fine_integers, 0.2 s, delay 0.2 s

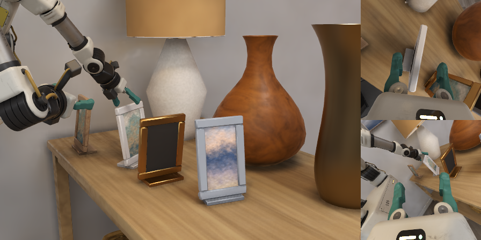R 350 -243 325, 28 96 -7, 88 -28 -37, 72. L 460 216 225, 48 45 -75, 81 -56 17, 72. Camera 490 -1137 481, 11 97 -23, 99 -11 -1
34999,-24287,32532,-15853,-7718,-11003,7200,45961,21633,22477,-24309,-13652,-10128,7200

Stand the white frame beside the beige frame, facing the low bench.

34982,-24296,32532,-15859,-7731,-11011,7200,45764,21615,21910,-24223,-13735,-10098,7200
